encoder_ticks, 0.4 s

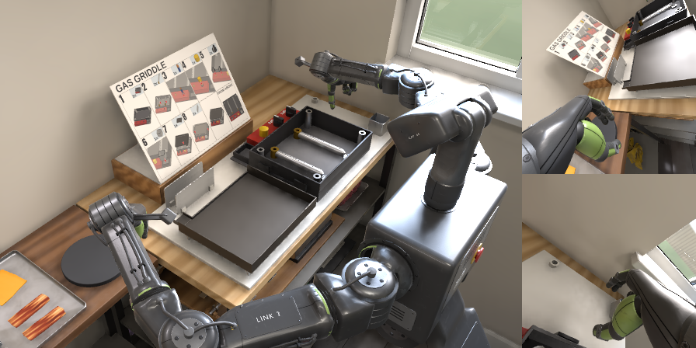R joints 99 47 -109 55 56 -94 97, 561 -564 1009, -8 -16 -98, -1 -99 16, 72, tips 15 4 125, 24 90 126, 6 91 125, -10 40 66, -22 39 59. L joints 92 63 -81 83 107 -67 -31, 542 322 1055, 2 0 -100, -66 75 -1, 36, tips 15 -22 124, 24 -72 125, 6 -73 125, -10 -40 66, -22 -39 59. Torso joints 429. Base. Camera -157 787 1929, 47 -61 -64, -78 -62 2
3171,2584,812,2669,2689,983,3146,72,15,4,125,24,90,126,6,91,125,-10,40,66,-22,39,59,3090,2764,1131,2998,3265,1284,1700,36,15,-22,124,24,-72,125,6,-73,125,-10,-40,66,-22,-39,59,429,0,0,2048

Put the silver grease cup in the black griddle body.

3171,2588,812,2674,2687,986,3145,72,15,4,125,24,91,125,6,91,125,-10,40,65,-21,39,59,3091,2764,1131,3000,3264,1284,1703,36,16,-22,124,24,-72,125,6,-73,125,-10,-40,65,-21,-39,59,429,8,92,1935
